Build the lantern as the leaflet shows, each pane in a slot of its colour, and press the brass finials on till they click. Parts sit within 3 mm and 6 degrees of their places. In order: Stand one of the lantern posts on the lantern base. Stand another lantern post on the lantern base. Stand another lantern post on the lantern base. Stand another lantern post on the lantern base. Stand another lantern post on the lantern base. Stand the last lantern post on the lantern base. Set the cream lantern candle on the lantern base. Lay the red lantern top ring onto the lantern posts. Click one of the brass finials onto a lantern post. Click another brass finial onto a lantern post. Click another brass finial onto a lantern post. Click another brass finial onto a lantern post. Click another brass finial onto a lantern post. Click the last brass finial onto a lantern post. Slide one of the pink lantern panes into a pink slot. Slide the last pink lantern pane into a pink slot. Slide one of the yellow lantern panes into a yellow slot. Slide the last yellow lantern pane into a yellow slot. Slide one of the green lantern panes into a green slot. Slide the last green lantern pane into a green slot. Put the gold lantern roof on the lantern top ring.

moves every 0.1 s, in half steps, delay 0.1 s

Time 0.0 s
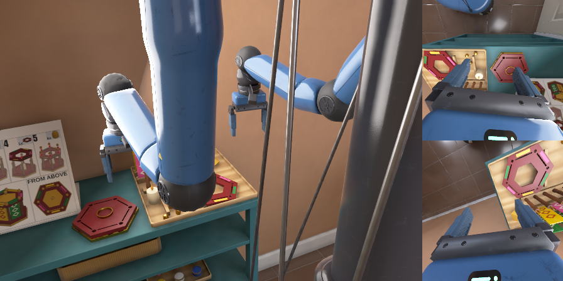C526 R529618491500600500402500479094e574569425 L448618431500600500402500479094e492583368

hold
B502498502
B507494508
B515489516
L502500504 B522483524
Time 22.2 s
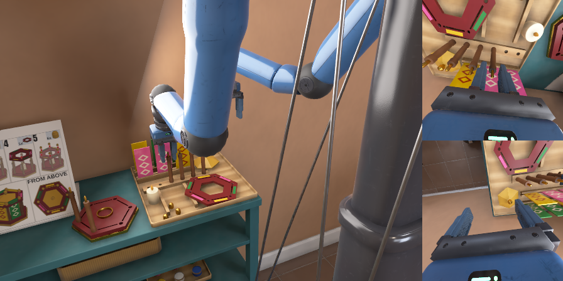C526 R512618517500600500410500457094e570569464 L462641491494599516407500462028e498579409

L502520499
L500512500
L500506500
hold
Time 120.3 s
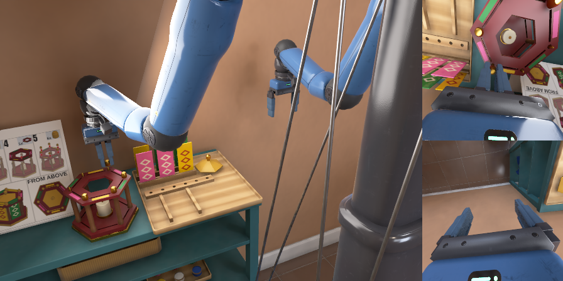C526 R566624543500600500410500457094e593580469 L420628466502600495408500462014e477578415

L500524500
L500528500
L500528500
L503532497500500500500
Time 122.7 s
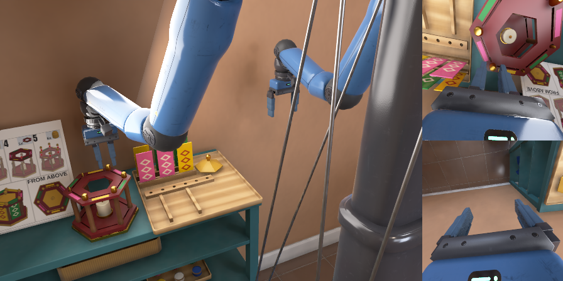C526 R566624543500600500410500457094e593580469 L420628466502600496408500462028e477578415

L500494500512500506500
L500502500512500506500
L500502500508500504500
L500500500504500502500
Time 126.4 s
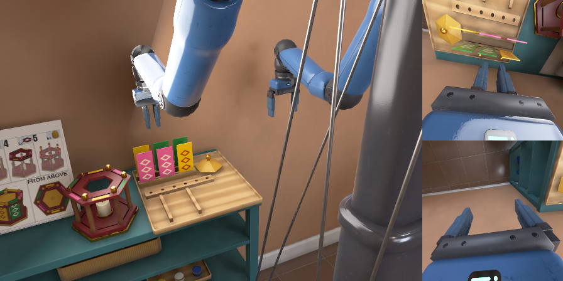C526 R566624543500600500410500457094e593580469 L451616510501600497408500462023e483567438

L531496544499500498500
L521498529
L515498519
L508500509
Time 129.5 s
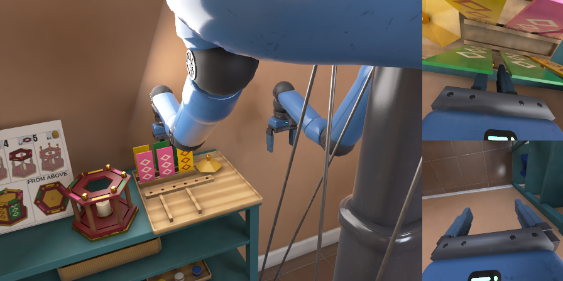C526 R566661543500600500410500457094e593617469 L458653520502600495408500462023e485596448

hold
hold
hold
L500514500
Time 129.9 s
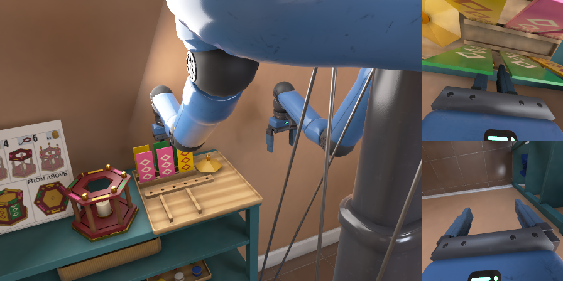C526 R566661543500600500410500457094e593617469 L458653520502600495408500462023e485597448

L500528500
L502536499
L502536499
L502530499
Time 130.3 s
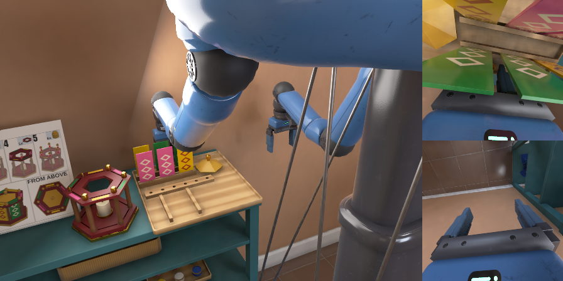C526 R566661543500600500410500457094e593617469 L459659520502600495408500462023e485597448

L500522500
L500514500
L500506500
L500502500
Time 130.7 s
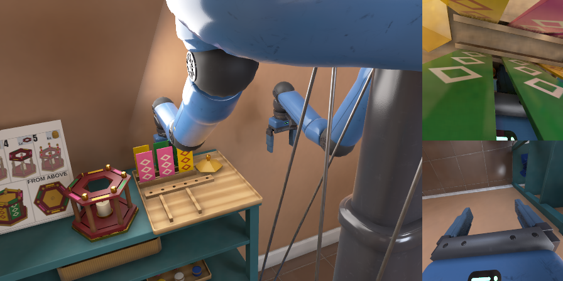C526 R566661543500600500410500457094e593617469 L459664520502600495408500462023e485596448

hold
hold
L500500500500500500477
hold
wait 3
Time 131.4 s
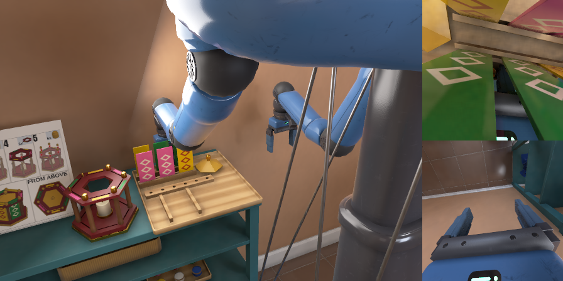C526 R566661543500600500410500457094e593617469 L459664520502600495408500462016e485596448

hold
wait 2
R500496500 L500496500
R500486500e500488500 L500488500e500488500
R500474500e500474500 L502474499e500474500
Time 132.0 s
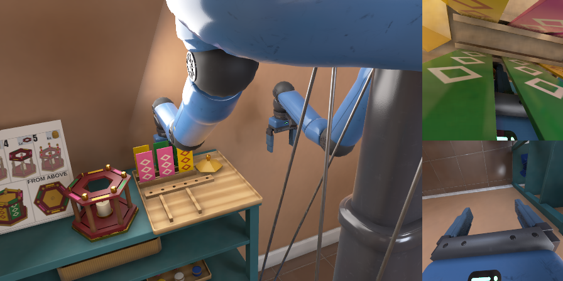C526 R566661543500600500410500457094e593617469 L459664520502600495408500462015e485596448

R502462499e500462500 L502462499e500462500
R502454499e500458500 L500454497e500458500
R500444500e498456501 L499444498e500458500
R500450500e498458501 L500450500e500458500
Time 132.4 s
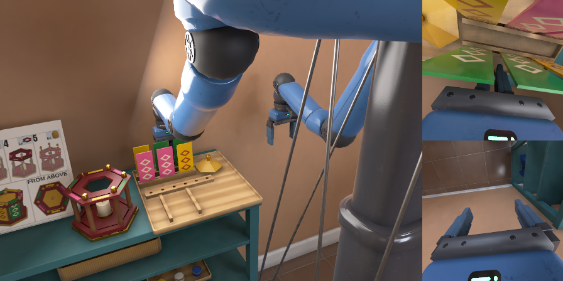C526 R566651543500600500410500457094e593610469 L459654520502600495408500462015e485589448

R500458500e500460500 L500458500e500458500
R500462500e500460500 L502460499e500458500
R500460500e500458500 L500458500e500458500
R499460498e500460500 L500460500e498458501
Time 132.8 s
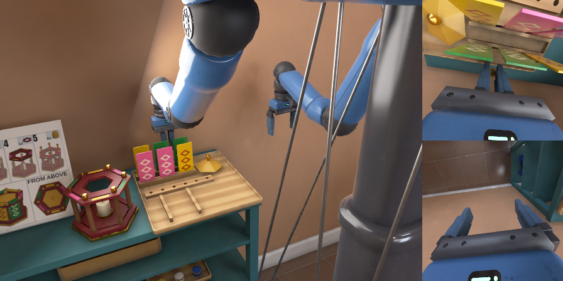C526 R566642543500600500410500457094e593600469 L459645520502600495408500462015e485580448

R500460497e500460500 L500460500e498458501
R502458499e500460500 L500458500e500458500
R500458500e500460500 L502458499e500458500
R500458500e500458500 L502458499e500458500
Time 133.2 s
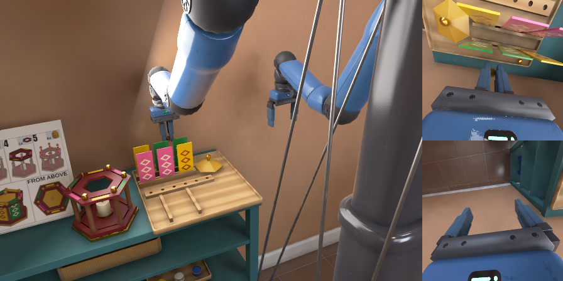C526 R566632543500600500410500457094e593591469 L459635520502600495408500462015e485571448

R500458500e500458500 L500458500e500456500
R500464500e500458500 L499464498e498456501
R500476500e500466497 L499476498e498462501
L500490500
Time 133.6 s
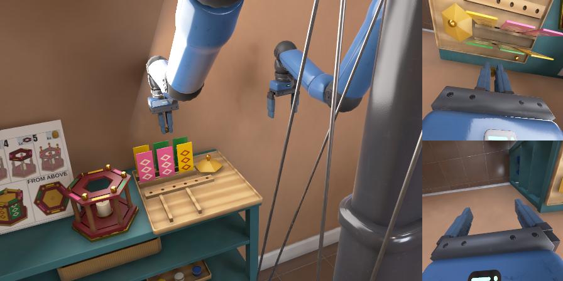C526 R566624543500600500410500457094e593582469 L459627520502600495408500462015e485561448

hold
hold
hold
hold
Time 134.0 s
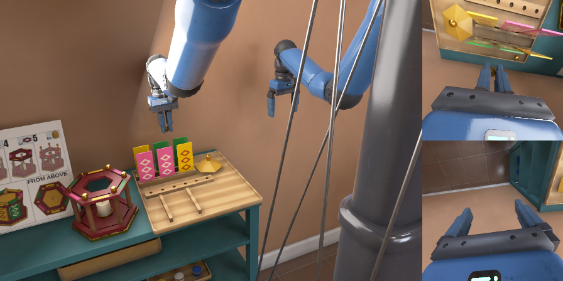C526 R566624543500600500410500457094e593580469 L459627520502600495408500462015e485559448

L497490493
L488482482
L472484459
L454488434
